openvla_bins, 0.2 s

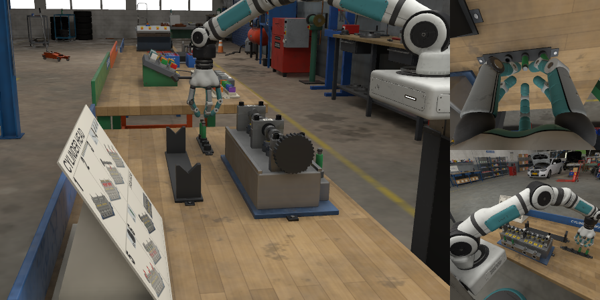R -72 -128 1818, -1 97 26, 78 -15 61, 34, tips 0 -25 147, 24 -8 147, 14 20 147, -15 20 147, -24 -8 146. Base. Camera 466, 1 -96 -26

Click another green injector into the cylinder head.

128 131 129 128 128 128 54 128 128 128 128 128 128 128 128 128 128 128 128 128 128 128 128 128 128
